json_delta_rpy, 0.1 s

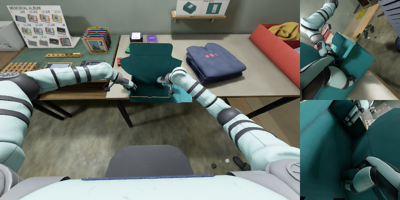R 570 -93 816, 23 -13 -96, 53 85 1, 0, tips 15 29 104, 17 40 105, 3 42 103. L 525 115 830, 17 -1 -99, 6 100 0, 4, tips 15 -38 103, 17 -55 104, 4 -54 105. Base. Head -1 52. Camera 125 0 1360, 52 -1 -85, -2 -100 0

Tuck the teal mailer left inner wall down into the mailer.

{"left": {"position": {"x": 0.0, "y": -0.1, "z": -1.1}, "grip": 0.00, "thumb": {"thumb_x": -0.2, "thumb_y": 3.0, "thumb_z": 2.0}, "index": {"index_x": 0.4, "index_y": -2.1, "index_z": 1.1}, "middle": {"middle_x": -0.1, "middle_y": -2.0, "middle_z": 1.0}}}
